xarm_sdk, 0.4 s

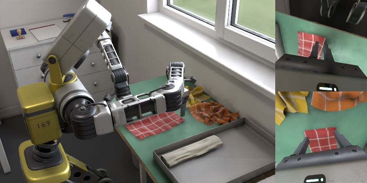R 518 -11 44, -1 1 -100, 18 -98 -2, 85. L 306 35 23, 0 -42 -91, 1 91 -42, 18. Base. Camera -143 -1078 875, 35 79 -50, 90 -43 -5
right.set_servo_cartesian([517.7, -10.5, 44.0, -179.1, 0.5, 10.2])
right.set_gripper_position(656)
left.set_servo_cartesian([305.7, 35.0, 23.3, -155.0, 0.1, 179.7])
left.set_gripper_position(138)
base.move(0.0, 0.0, 0.0)

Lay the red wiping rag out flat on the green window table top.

right.set_servo_cartesian([510.0, -20.4, 45.9, -178.6, 1.0, -2.0])
right.set_gripper_position(609)
left.set_servo_cartesian([305.8, 50.4, 25.8, -155.0, 0.1, 179.7])
